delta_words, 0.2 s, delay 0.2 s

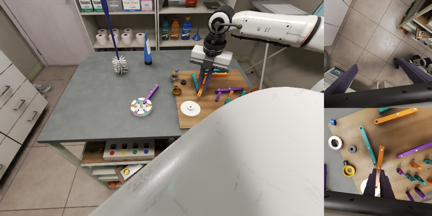R 168 413 452, 0 100 0, 91 0 -42, 11. L -572 252 -166, 0 100 0, 74 0 67, 128. Base. Head -42 50. Camera 474, 0 77 64, 100 0 0

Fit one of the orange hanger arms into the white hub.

R left 89 up 1 near 26 cw 29 close 11 L right 0 B500500500 E501500
